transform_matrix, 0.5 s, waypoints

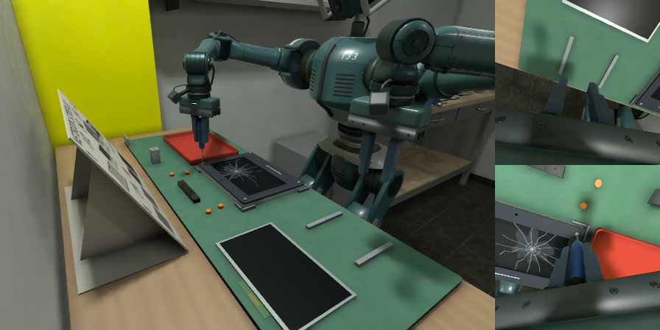R 516 -111 114, 0 0 -100, 52 -86 0, 17. L 398 378 180, 0 0 -100, 15 -99 0, 30. Base. Camera 834 639 392, -49 -77 -41, -84 54 2
right matrix: 0.856 0.517 -0.001 0.516 0.517 -0.856 0.002 -0.111 0.000 -0.002 -1.000 0.114; gripper: 0.017
left matrix: 0.989 0.146 -0.004 0.398 0.146 -0.989 0.000 0.378 -0.003 -0.001 -1.000 0.180; gripper: 0.030
base: 0.000 0.000 0.000

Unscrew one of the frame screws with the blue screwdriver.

right matrix: 0.895 -0.445 0.001 0.515 -0.445 -0.895 0.001 -0.111 0.000 -0.001 -1.000 0.117; gripper: 0.000
left matrix: 0.989 0.146 -0.003 0.398 0.146 -0.989 0.000 0.378 -0.003 -0.001 -1.000 0.181
